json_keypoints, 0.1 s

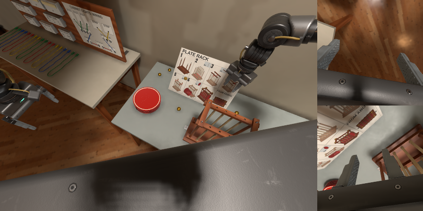R 441 -448 1045, 0 0 -100, -92 -39 0, 45. L 401 380 1133, 0 0 -100, -87 50 0, 110. Base. Head -11 61. Camera 114 -13 1573, 47 -9 -88, -18 -98 0
{"right": {"points": [441.4, -448.6, 1165.3, 471.2, -435.8, 1045.3, 411.4, -461.0, 1045.3]}, "left": {"points": [401.0, 380.0, 1252.8, 345.0, 412.6, 1132.6, 457.7, 347.7, 1132.9]}, "base": [0.0, 0.0, 0.000], "head": [-0.186, 1.069]}

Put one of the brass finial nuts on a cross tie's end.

{"right": {"points": [421.4, -501.0, 1152.7, 452.7, -492.1, 1032.7, 390.1, -509.2, 1032.7]}, "left": {"points": [401.2, 380.9, 1252.3, 345.2, 413.4, 1132.2, 457.9, 348.6, 1132.4]}}
